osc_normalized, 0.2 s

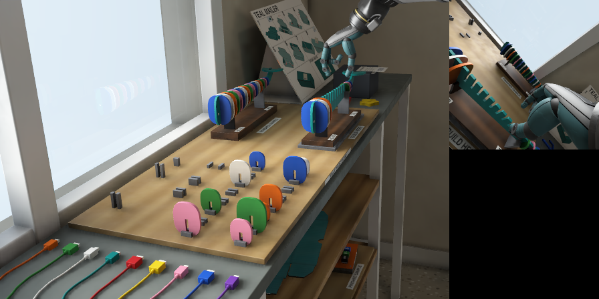R 533 -350 149, 1 -2 -100, 100 0 1, 21, tips 12 16 104, 13 63 105, 5 36 64. Base. Camera 167 987 457, 43 -84 -34, -90 -43 -6

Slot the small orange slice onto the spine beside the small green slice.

[-0.005, 0.297, 0.005, -0.027, -0.001, 0.000, 0.46, 0.000, 0.000, 0.000, 0.000, 0.000, 0.000, 0.000, 0.000, 0.000, 0.000, 0.000, 0.000]
